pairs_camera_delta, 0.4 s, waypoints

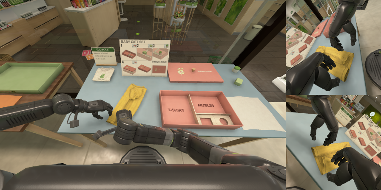R -116 158 545, -6 58 81, -28 -79 54, 35, tips 15 22 124, 21 72 126, 4 72 126, -12 73 122, -27 74 110. L -223 124 570, 6 62 78, -86 43 -27, 35, tips 15 -22 124, 21 -72 125, 4 -72 125, -12 -73 122, -28 -75 109. Base. Head 0 52. Camera 616, 0 -60 -80

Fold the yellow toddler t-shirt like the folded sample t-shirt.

R: position x=+0 y=+0 z=-1 grip=+1 thumb thumb_x=+0 thumb_y=+0 thumb_z=+0 index index_x=+0 index_y=+0 index_z=+0 middle middle_x=+0 middle_y=+0 middle_z=+0 ring ring_x=+0 ring_y=+0 ring_z=+0 little little_x=+0 little_y=+0 little_z=+0 | L: position x=+0 y=+0 z=-1 grip=+1 thumb thumb_x=+0 thumb_y=+1 thumb_z=+0 index index_x=+0 index_y=+0 index_z=+0 middle middle_x=+0 middle_y=+0 middle_z=+0 ring ring_x=+0 ring_y=+0 ring_z=+0 little little_x=+0 little_y=+0 little_z=-1
